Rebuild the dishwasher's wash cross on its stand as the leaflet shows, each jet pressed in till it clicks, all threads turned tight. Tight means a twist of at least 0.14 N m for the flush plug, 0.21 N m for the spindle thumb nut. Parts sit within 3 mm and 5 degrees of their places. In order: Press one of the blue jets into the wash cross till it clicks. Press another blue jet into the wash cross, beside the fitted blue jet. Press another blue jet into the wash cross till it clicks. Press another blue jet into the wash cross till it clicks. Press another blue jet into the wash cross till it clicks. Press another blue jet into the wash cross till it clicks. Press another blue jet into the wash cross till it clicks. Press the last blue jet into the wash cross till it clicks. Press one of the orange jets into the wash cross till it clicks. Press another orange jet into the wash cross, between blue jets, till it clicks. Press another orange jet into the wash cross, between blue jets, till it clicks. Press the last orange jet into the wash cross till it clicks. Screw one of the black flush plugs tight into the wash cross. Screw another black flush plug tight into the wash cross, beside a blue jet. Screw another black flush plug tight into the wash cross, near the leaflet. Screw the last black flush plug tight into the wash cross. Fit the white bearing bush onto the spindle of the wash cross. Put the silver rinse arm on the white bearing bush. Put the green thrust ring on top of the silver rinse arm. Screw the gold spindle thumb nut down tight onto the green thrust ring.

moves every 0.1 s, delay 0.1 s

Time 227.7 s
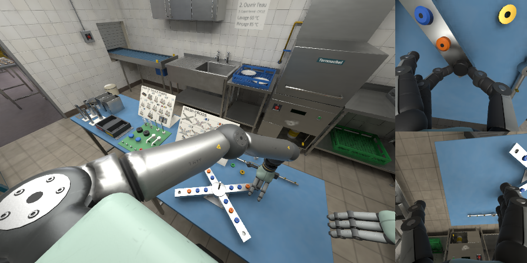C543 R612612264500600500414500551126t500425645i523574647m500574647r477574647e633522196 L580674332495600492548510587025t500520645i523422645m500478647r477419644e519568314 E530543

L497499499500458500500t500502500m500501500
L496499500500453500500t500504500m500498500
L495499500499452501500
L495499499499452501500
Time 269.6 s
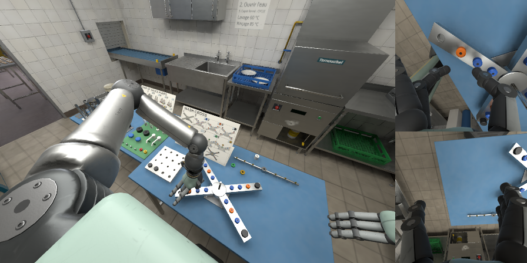C543 R613612263500600500414500551126t500425645i523574647m500574647r477574647e634523195 L486666324492599494584510553038t500529645i523399631m500473646r477397629e434553348 E530543

Re501499503 L452507534e440508483
L451507535501499500500
L451507535501499500500e453506478
L451508534501498501500e459507478
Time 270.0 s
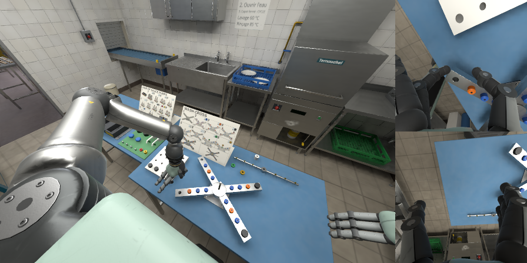C543 R613612264500600500414500551126t500425645i523574647m500574647r477574647e634523196 L465670339492600494583510555038t500529645i523399631m500473646r477397629e409556339 E530543

L451507533
L452506533500499500500
L453507533500498500500
L456506532
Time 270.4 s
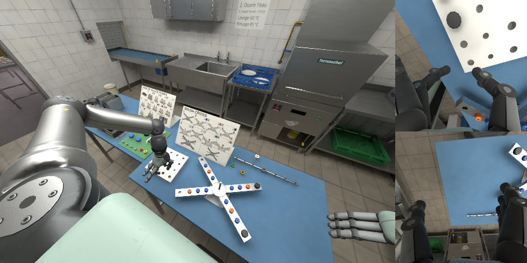C543 R613612264500600500414500551126t500425645i523574647m500574647r477574647e634523196 L443674354492599494581510557038t500529645i523399631m500473646r477397629e397558331 E530543

L464504525501499500500
L474503518
L486501509
hold
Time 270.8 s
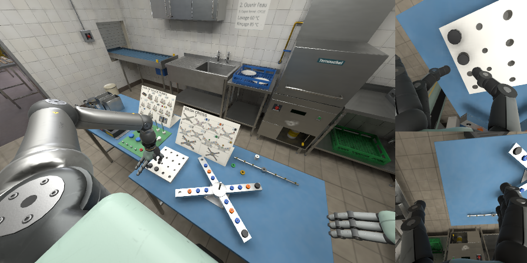C543 R613612264500600500414500551126t500425645i523574647m500574647r477574647e634523196 L432675362492599494581510558038t500529645i523399631m500473646r477397629e394558328 E530543

L500499499
hold
hold
hold
L501499498
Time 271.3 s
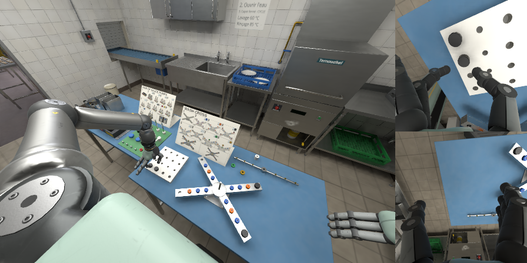C543 R613612264500600500414500551126t500425645i523574647m500574647r477574647e634523196 L431675362492599494581510558038t500529645i523399631m500473646r477397629e393558328 E530543

L502499498
hold
hold
hold
L501506498i500498498
